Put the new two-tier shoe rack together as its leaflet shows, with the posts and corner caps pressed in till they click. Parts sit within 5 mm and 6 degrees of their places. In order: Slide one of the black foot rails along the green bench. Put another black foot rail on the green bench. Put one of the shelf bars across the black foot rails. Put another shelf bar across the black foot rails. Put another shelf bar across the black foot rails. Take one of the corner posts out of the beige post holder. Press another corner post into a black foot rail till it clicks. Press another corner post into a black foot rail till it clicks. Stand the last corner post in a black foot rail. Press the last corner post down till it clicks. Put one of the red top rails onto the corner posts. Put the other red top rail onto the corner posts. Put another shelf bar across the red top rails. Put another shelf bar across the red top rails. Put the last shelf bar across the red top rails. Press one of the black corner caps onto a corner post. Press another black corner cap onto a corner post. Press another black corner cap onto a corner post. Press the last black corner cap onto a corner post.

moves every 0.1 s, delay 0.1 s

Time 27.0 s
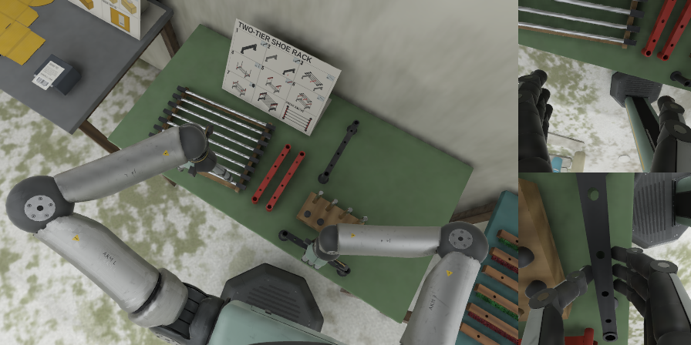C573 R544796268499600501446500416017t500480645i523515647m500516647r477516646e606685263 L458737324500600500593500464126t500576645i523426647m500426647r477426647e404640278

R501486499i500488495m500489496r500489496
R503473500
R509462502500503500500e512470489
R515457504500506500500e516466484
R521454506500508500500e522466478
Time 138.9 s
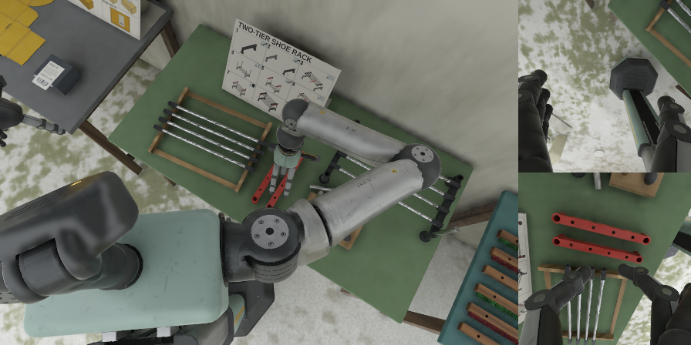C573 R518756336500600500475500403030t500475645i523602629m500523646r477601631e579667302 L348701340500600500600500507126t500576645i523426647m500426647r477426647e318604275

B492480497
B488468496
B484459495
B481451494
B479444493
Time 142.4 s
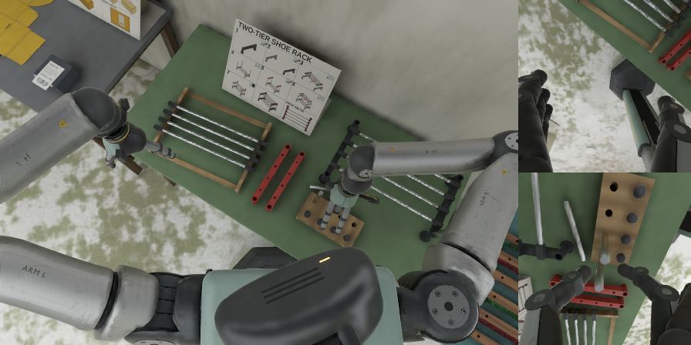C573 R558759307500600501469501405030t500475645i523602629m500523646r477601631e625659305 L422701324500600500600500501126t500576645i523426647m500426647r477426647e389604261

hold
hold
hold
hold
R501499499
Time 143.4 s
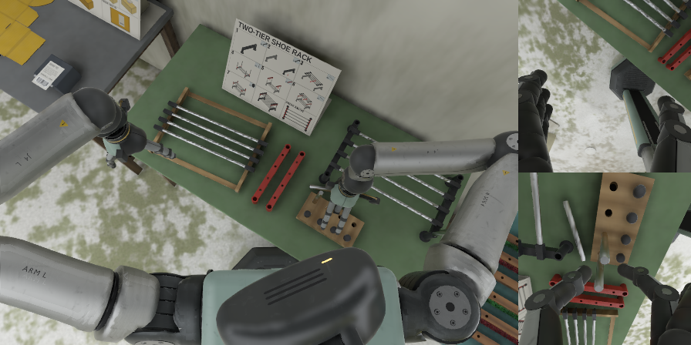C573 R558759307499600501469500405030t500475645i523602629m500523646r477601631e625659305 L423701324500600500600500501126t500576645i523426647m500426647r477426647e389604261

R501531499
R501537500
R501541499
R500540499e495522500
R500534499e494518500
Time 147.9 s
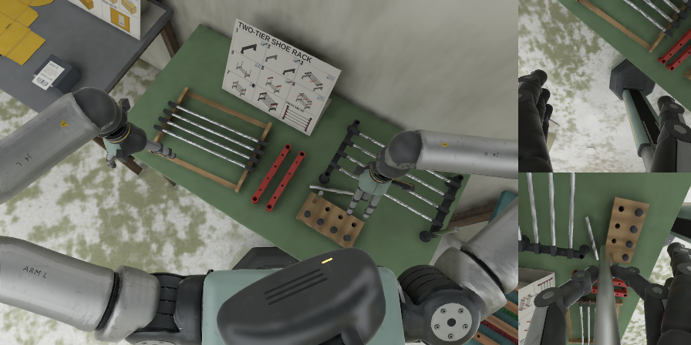C573 R574735310500600501469501405009t500486644i523579645m500513646r477584643e637635291 L423701324500600500600500501126t500576645i523426647m500426647r477426647e389604261

R526505505500500500500e515508482
R526504505
R527504504
R527505504500501500500
R526505505
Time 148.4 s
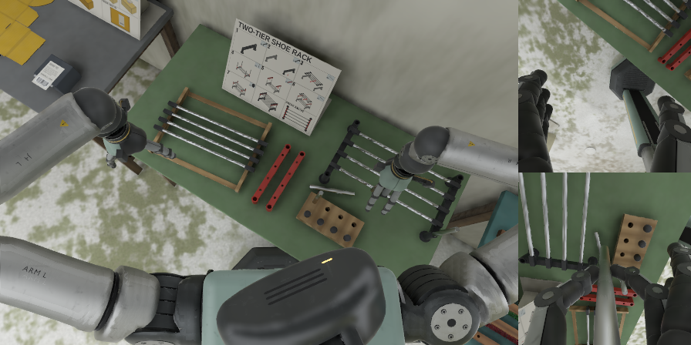C573 R589738314499600501468501405009t500486644i523579645m500513646r477584643e648641277 L423701324500600500600500501126t500576645i523426647m500426647r477426647e389604261

R526505505
R525504505
R525504505
R526505505
R526505505
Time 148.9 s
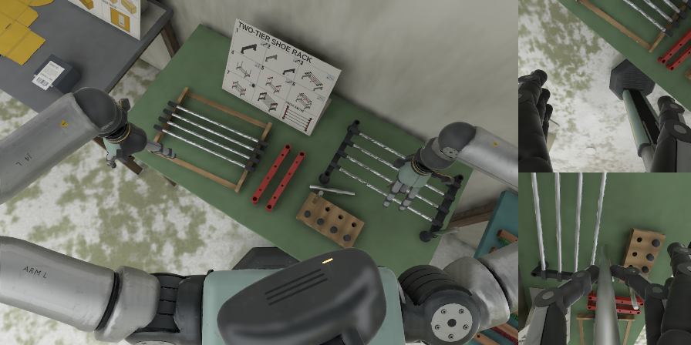C573 R604741317500600501468501405009t500486644i523579645m500513646r477584643e653646268 L423701324500600500600500501126t500576645i523426647m500426647r477426647e389604261

R526504505
R526504505500501500500
R526504505
R525504505
R526504505500500499500
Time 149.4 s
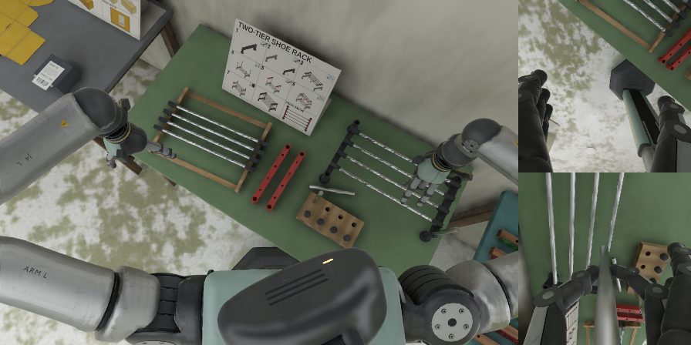C573 R617743320499600501467500406009t500486644i523579645m500513646r477584643e655649263 L423701324500600500600500501126t500576645i523426647m500426647r477426647e389604261

R525504505
R525504505
R526505505500501500500
R526505505
R525504505
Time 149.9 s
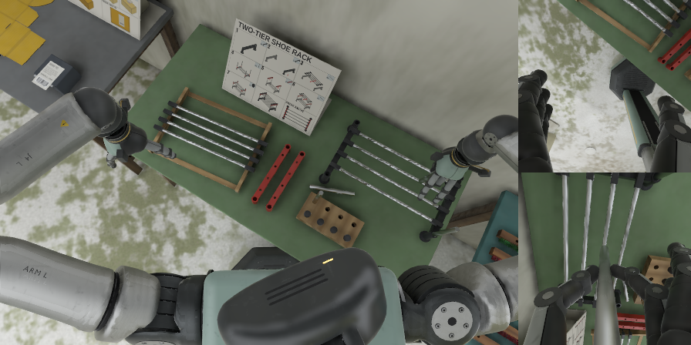C573 R633747323499600500467500406009t500486644i523579645m500513646r477584643e657651259 L423701324500600500600500501126t500576645i523426647m500426647r477426647e389604261

R525504505
R525504504
R526504504
R526504505
R526504505500501499500
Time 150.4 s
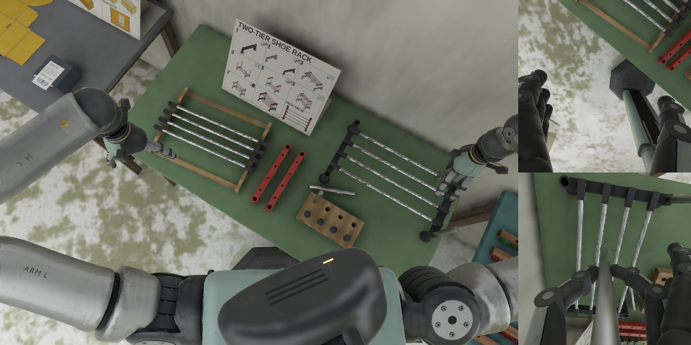C573 R645749326499600500466500406009t500486644i523579645m500513646r477584643e657652258 L423701324500600500600500501126t500576645i523426647m500426647r477426647e389604261

R526504505
R525504505m500475487
R525504505
R526503505
R526503505
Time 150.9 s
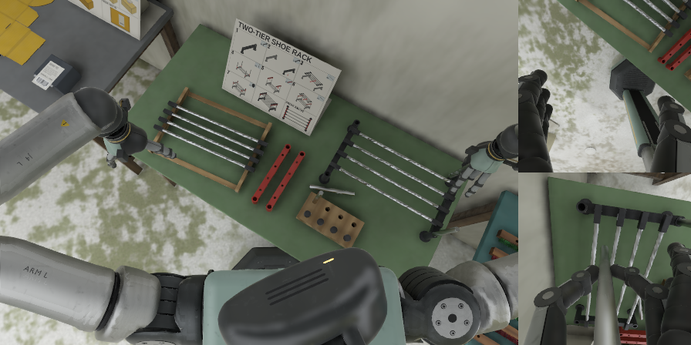C573 R661752329500600500466500406009t500486644i523579645m500513646r477584643e656652262 L423701324500600500600500501126t500576645i523426647m500426647r477426647e389604261

R525504505
R525504505
R524504505
R522506505
R518510503500501500500
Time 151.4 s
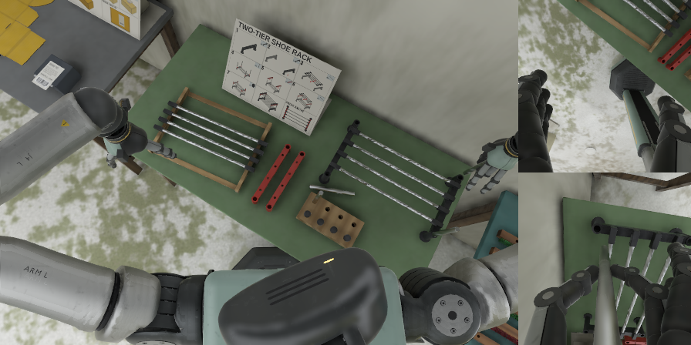C573 R674755332500600500466499406009t500486644i523579645m500513646r477584643e654653267 L423701324500600500600500501126t500576645i523426647m500426647r477426647e389604261

R513514502
R508518501
R504522499
R501522499
R500520499
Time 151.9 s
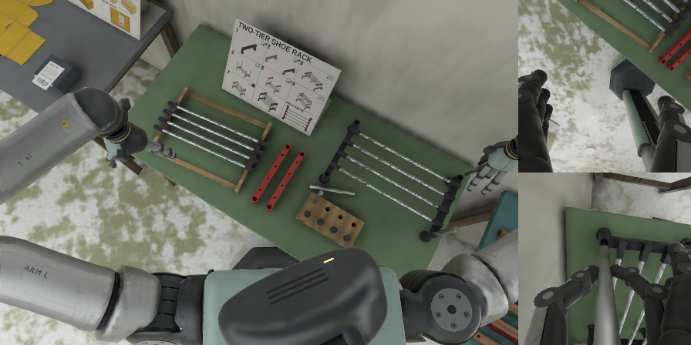C573 R680766333499600499465499406009t500486644i523579645m500513646r477584643e651657274 L423701324500600500600500501126t500576645i523426647m500426647r477426647e389604261

R499511499
hold
hold
hold
R499499499
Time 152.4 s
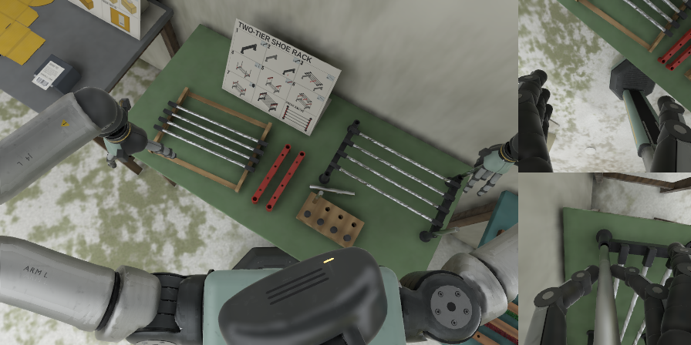C573 R680770333499600499465499406009t500486644i523579645m500513646r477584643e650660276 L423701324500600500600500501126t500576645i523426647m500426647r477426647e389604261

R499499499
hold
R498498498
hold
hold
hold
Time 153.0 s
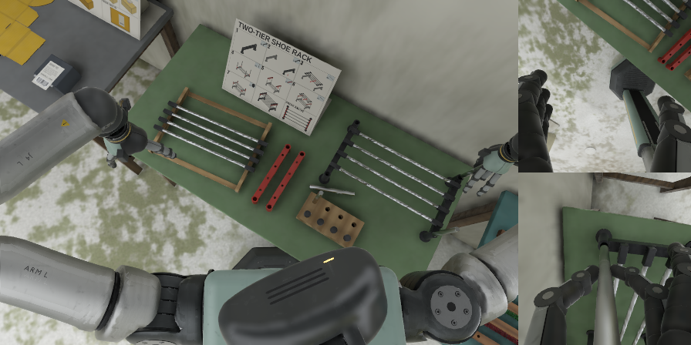C573 R679770333499600499465499406009t500486644i523579645m500513646r477584643e650660276 L423701324500600500600500501126t500576645i523426647m500426647r477426647e389604261

R499500499
R499502500
R499504500
R499504499
R499504499
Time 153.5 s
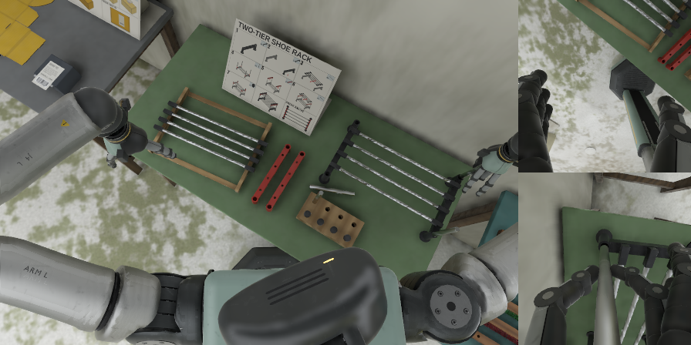C573 R679772334500600499465499406009t500486644i523579645m500513646r477584643e649661277 L423701324500600500600500501126t500576645i523426647m500426647r477426647e389604261

R499504499
R499504499
R499504499
R499503499
R499503499
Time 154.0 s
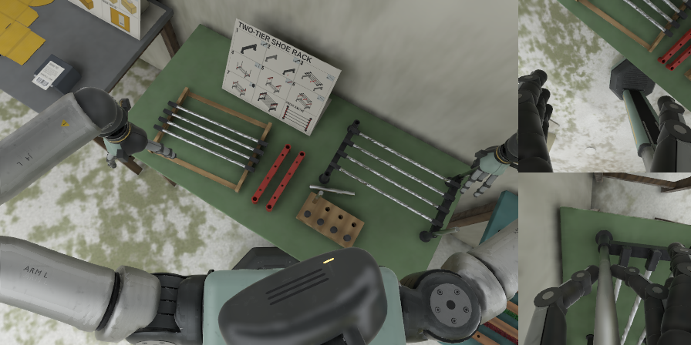C573 R679774334499600499465499406009t500486644i523579645m500513646r477584643e649662278 L423701324500600500600500501126t500576645i523426647m500426647r477426647e389604261

R499504499
R499504498
R499504498
R499504499
R499504500
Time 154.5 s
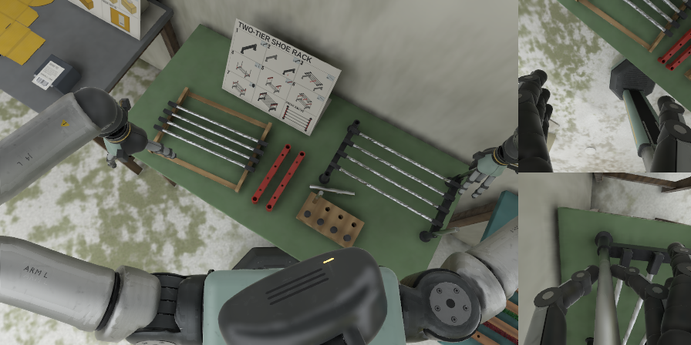C573 R679777333499600499465499406009t500486644i523579645m500513646r477584643e648664278 L423701324500600500600500501126t500576645i523426647m500426647r477426647e389604261

R499504499
R499504498t500508497m500486494r500502499
R499504499t500501500m500499500r500501500
R499504499t500499500m500501500
R499506498t500499500
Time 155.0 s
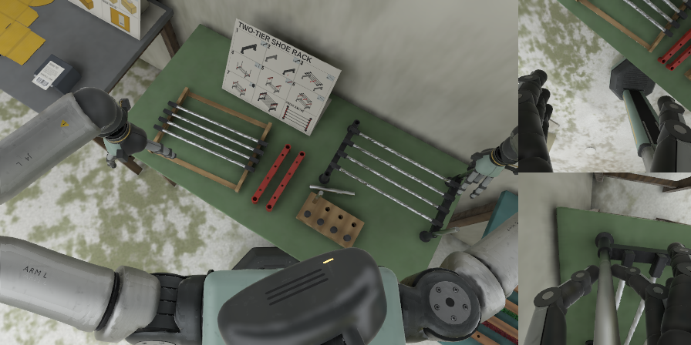C573 R679780334500600499465499406012t500485645i523579645m500515647r477585643e647665279 L423701323500600500600500501126t500576645i523426647m500426647r477426647e389604261

R500506499t500499500m500500499r500499500
R500507499t500499500i500502499m500500499r500501500
R500508498t500495500i500506497m500504500r500503498
R500510498t500491500i500513492m500509500r500511493
R499512498i500514492r500512492
